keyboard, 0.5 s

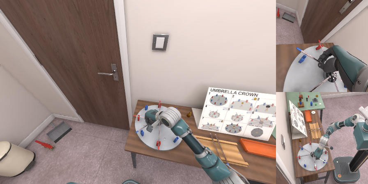R 75 556 312, 0 100 0, -55 0 83, 0, tips 16 40 124, 24 55 126, 7 55 125, -10 43 56, -22 42 51. Base. Camera 638, 0 67 74, 100 0 0

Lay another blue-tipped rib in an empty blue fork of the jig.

> d6 f8 s8 e1 j1
